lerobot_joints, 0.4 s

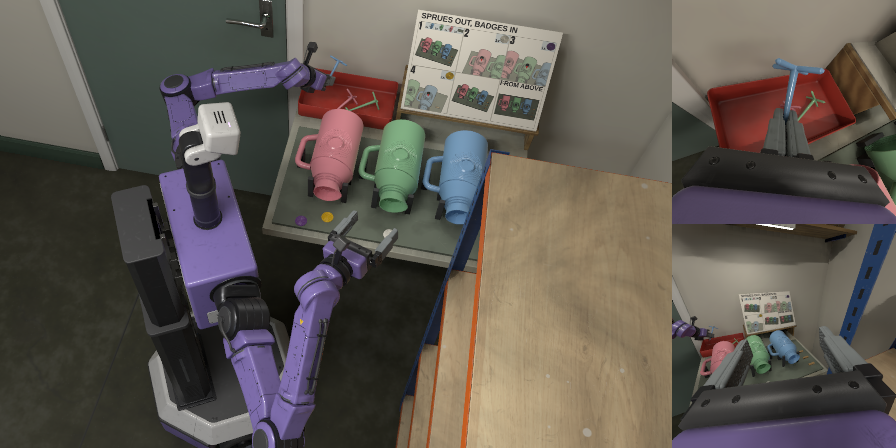R joints 150 97 87 138 90 56 -3, 381 -215 481, 80 59 -7, 59 -78 20, 94. L joints 150 102 37 114 27 75 36, 538 536 145, 69 33 -65, 52 -85 12, 6. Torso joints 638. Base. Camera -5 -954 1777, 20 50 -84, 95 -32 4
{"right_j1.pos": 150.1, "right_j2.pos": 96.9, "right_j3.pos": 87.1, "right_j4.pos": 138.4, "right_j5.pos": 89.8, "right_j6.pos": 55.9, "right_j7.pos": -3.0, "right_grip.pos": 100, "left_j1.pos": 150.5, "left_j2.pos": 101.7, "left_j3.pos": 36.5, "left_j4.pos": 113.7, "left_j5.pos": 27.2, "left_j6.pos": 75.2, "left_j7.pos": 35.7, "left_grip.pos": 7, "t1.pos": 638.4, "forward.pos": 0.0, "left.pos": 0.0, "turn_left.pos": 0.0}

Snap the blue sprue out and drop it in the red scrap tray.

{"right_j1.pos": 150.1, "right_j2.pos": 97.0, "right_j3.pos": 87.1, "right_j4.pos": 138.4, "right_j5.pos": 89.8, "right_j6.pos": 56.0, "right_j7.pos": -3.0, "right_grip.pos": 100, "left_j1.pos": 147.3, "left_j2.pos": 104.3, "left_j3.pos": 27.2, "left_j4.pos": 108.9, "left_j5.pos": 18.0, "left_j6.pos": 61.9, "left_j7.pos": 41.3, "left_grip.pos": 49, "t1.pos": 638.4, "forward.pos": 0.0, "left.pos": 0.0, "turn_left.pos": 0.0}
